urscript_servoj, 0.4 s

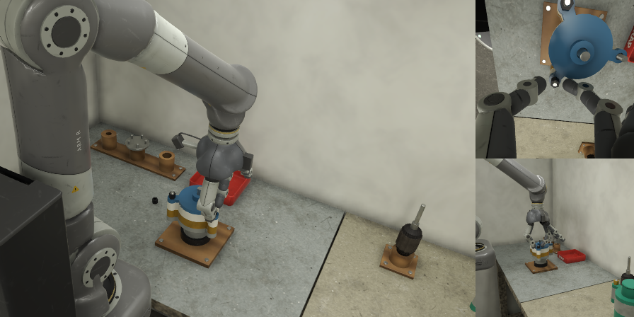R joints 11 -7 -8 134 -18 63 -40, 370 -109 151, 0 0 -100, 100 8 0, 24, tips 0 -25 176, 30 125 157, 0 22 178, -30 125 157. Torso joints 654. Camera -376 -415 853, 77 28 -58, 41 -90 11
servoj([0.1981, -0.1302, -0.1324, 2.3343, -0.3189, 1.1014, -0.6907])
rq_move(215)
set_thumb([0.000, -0.025, 0.176])
set_index([0.030, 0.125, 0.157])
set_middle([0.000, 0.022, 0.178])
set_ring([-0.030, 0.125, 0.157])
set_torso([0.654])

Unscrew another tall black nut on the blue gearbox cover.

servoj([0.2631, -0.1278, -0.0728, 2.3337, -0.3073, 1.1005, 0.0923])
rq_move(214)
set_index([0.030, 0.126, 0.156])
